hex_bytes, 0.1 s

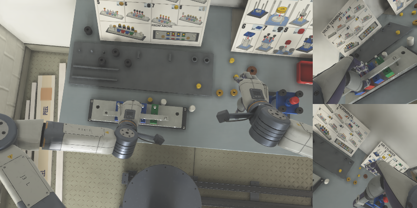R 262 814 150, 0 100 0, 8 0 100, 96, tips 15 -12 123, 21 106 124, 4 106 125, -13 107 122, -28 104 102. L -61 979 113, -2 100 0, -9 0 -100, 13, tips 15 -32 124, 24 -60 125, 5 -60 125, -10 -43 56, -22 -42 51. Camera 1078, 1 99 16, 100 -1 0

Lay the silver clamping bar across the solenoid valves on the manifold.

800800800800800800000800800800800800800800800800800800800800800800800800800800800800FFB800800800800800800800800800800800800800800800
